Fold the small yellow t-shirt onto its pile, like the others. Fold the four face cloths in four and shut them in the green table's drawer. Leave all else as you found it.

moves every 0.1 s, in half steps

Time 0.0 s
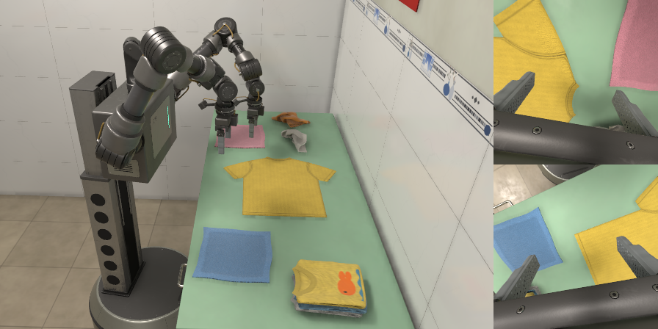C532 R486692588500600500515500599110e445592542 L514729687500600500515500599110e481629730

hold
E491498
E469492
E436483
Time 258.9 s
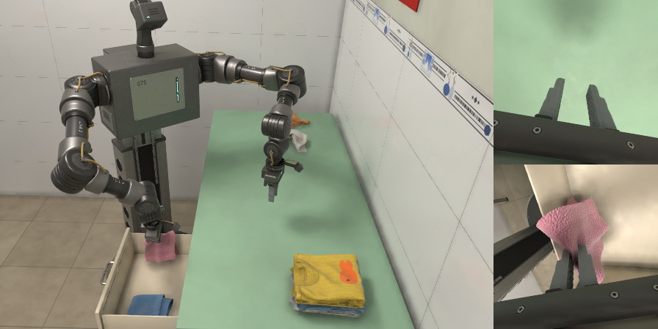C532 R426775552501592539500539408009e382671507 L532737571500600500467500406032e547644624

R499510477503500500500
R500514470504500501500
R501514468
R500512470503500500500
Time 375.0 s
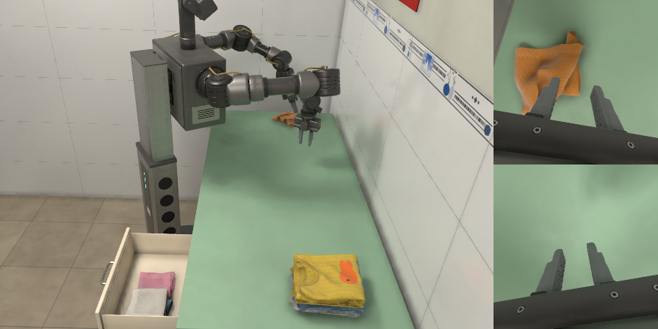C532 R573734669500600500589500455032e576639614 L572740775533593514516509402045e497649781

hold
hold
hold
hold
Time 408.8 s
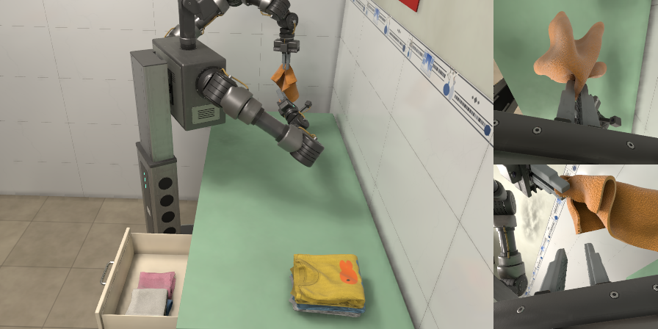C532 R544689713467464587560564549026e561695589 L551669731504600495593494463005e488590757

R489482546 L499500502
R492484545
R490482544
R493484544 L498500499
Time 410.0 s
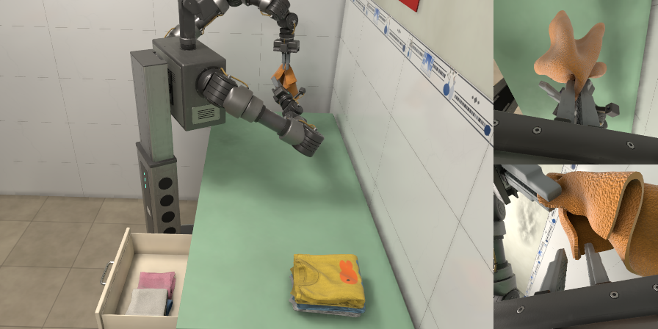C532 R539682732467464587559564549026e564696608 L551669731504600495593494463005e488590758

hold
hold
hold
hold
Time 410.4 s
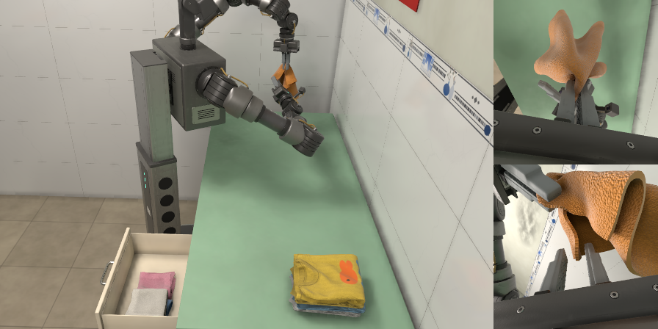C532 R539682732467464587560564549026e564696608 L551669731504600495593494463005e488590758

hold
hold
hold
hold
hold
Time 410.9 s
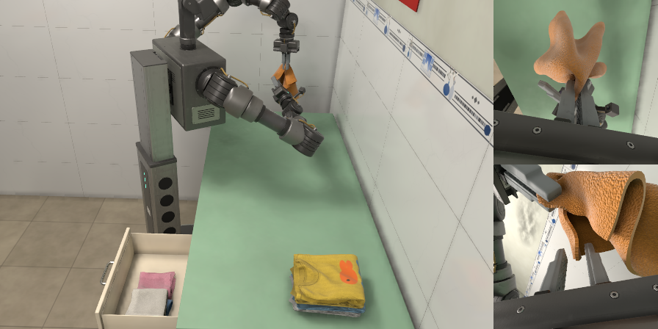C532 R539682732467464587560564549026e564696608 L551669731504600495593494463005e488590758

hold
hold
R500500500500500500486
hold
hold
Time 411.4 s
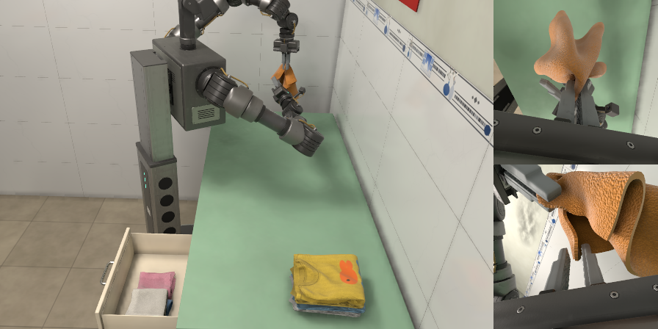C532 R539682732467464587560564549012e564696608 L551669731504600495593494463005e488590758

hold
R500500500500500500488
hold
R502500501
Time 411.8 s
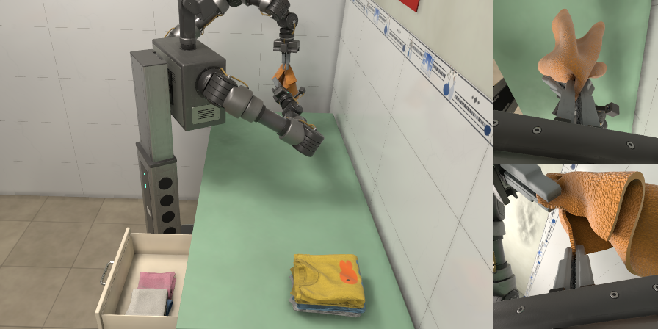C532 R539682732467464587559564549003e564696608 L551669731504600495593494463005e488590758

hold
hold
R499500502
hold
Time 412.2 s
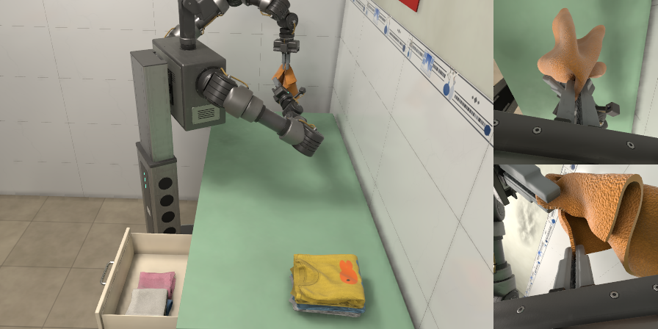C532 R539682733467464587559564549003e564696608 L551669731504600495593494463005e488590758

hold
hold
R504498493493496487500 L499492502497506496500
R509494487486494475500 L500486504495510493500
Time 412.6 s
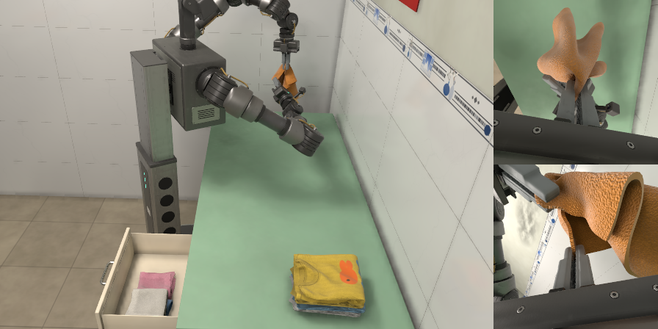C532 R539682733467465587560564549003e565695608 L551669731504600495593494463005e487590758

R516492483484494466500 L499482506491512491500
R513494484482494466500 L496484507490512493500
R513494484482492466500 L494486506490514493500
R513492484482492466500 L494488506491514491500
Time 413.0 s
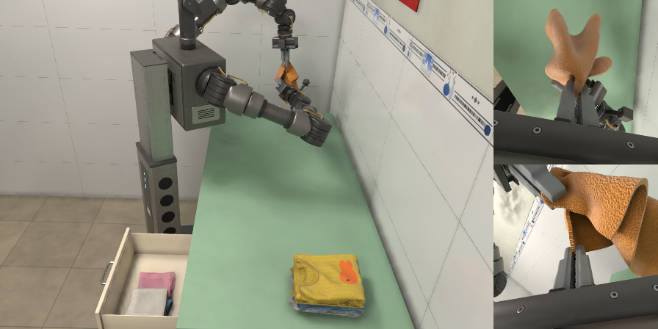C532 R542681730458482589570555545003e571681604 L550666732508599489589487456005e484590764

R513492484482492466500 L495490504491514491500
R513492484482494466500 L494492503493514492500
R513492484482494466500 L494494503492514494500
R513492484482492466500 L493496501491514491500
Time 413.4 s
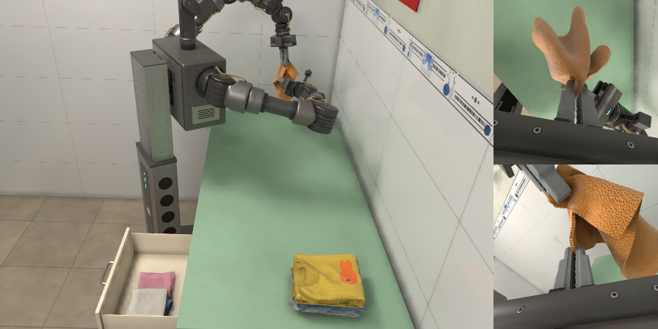C532 R545679726451504587580542542003e574666601 L549664733513598482583480448005e480590770

R514492482482492466500 L493496501491512491500
R515494485482492466500 L491498500491514491500
R513494484482494466500 L491500500492514494500
R513492484482494466500 L490504497492514494500
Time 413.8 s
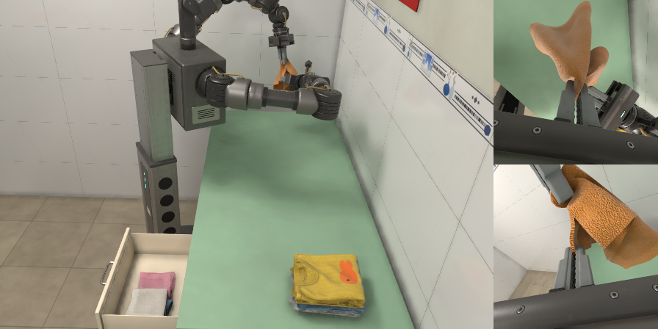C532 R547678724450522584585530543003e576653601 L548664733516596476578473444005e477592776

R513492484482494466500 L493504496490512493500
R513492484482492466500e497418510 L491506495491512491500
R513494484480492465500 L492506494491514491500
R513492484480492465500 L492508494493514492500
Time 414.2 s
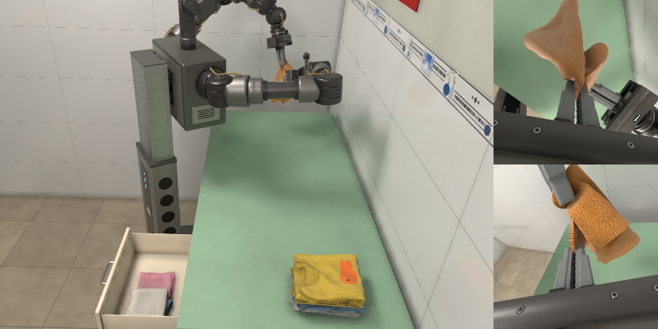C532 R550676720455545577589514544003e575638602 L546665732518593469571465439005e474594781

R513492484482492466500 L494510490491514491500
R513492484486494467500 L495510488492512494512
R510496490489496478500 L496502495
L494494506498504499529
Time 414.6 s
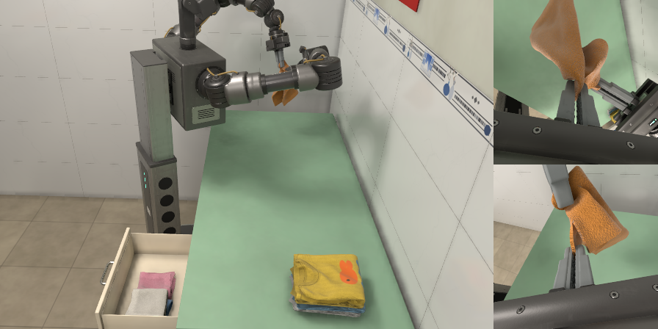C532 R552675718463561570588500547003e573627605 L545667731520591463564460435011e474597785

L493488512
R500498500499500497500 L492488516499502497500
R498496499494500494500 L486494522501510489500e470492518
R498494499486500492500 L480500528504516484500e461496527
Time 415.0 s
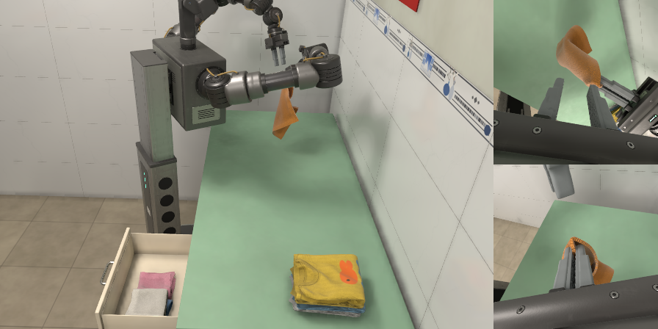C532 R553675717464563569588500547003e573625606 L544665733521590462562458434034e470596787

R496496500488500493500 L482502525503514486500
hold
hold
R505500496500500500500
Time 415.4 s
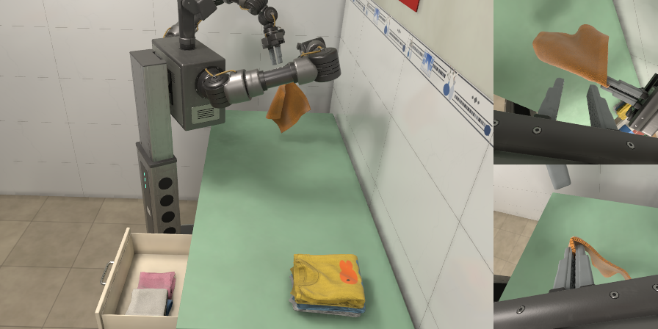C532 R552675718466568565588500547003e572622608 L541665737524589462555455429034e466597790

hold
hold
R496498503
R495498504 L496498503
